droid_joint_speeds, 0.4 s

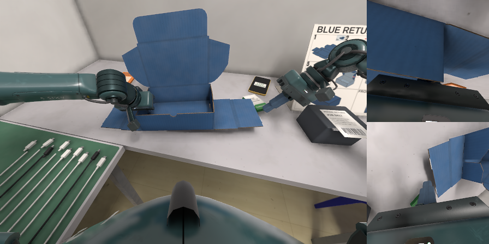R joints 113 67 -114 95 -55 68 -155, 479 -287 64, 11 52 -85, 6 85 53, 0. L joints 101 45 -106 116 -120 62 -101, 516 137 24, 56 -13 -82, 7 99 -12, 3. Torso joints 235. Base. Head 0 45. Camera 110 0 365, 71 0 -71, 0 -100 0

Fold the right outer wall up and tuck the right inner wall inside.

[-0.19, -0.09, -0.02, 0.13, -0.10, -0.29, 0.10, 1.00, 0.00, 0.00, 0.00, 0.00, 0.00, 0.00, 0.00, 1.00, 0.000, 0.000, 0.000, 0.000, 0.00, 0.00]
